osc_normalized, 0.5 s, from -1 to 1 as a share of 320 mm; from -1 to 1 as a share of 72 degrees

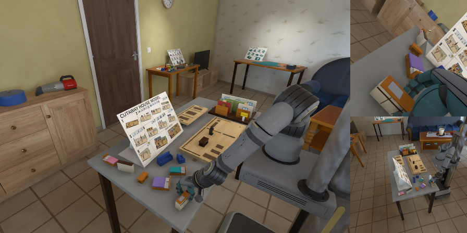R 330 350 18, 0 0 -100, 100 -9 0, 33, tips 13 17 104, 20 62 105, 5 63 105. Base. Camera 89 784 637, 51 -73 -46, -81 -58 2

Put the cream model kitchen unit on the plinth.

[0.000, 0.000, 0.000, 0.000, 0.000, 0.000, 0.36, 0.000, 0.016, 0.000, 0.000, -0.010, -0.001, 0.000, -0.014, -0.002, 0.000, 0.000, 0.000]
